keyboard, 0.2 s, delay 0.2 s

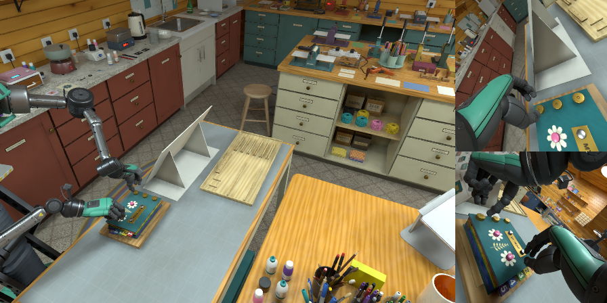R -399 871 719, 40 91 11, 86 -42 29, 4, tips 15 37 124, 23 56 126, 6 56 126, -10 40 66, -21 39 60. L -378 872 884, 1 100 1, -15 1 -99, 28, tips 15 -25 124, 23 -68 125, 7 -68 125, -10 -41 66, -21 -39 59. Base. Camera 977, 1 61 79, 100 -1 0

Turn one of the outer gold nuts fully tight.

R> d1 f9 w1
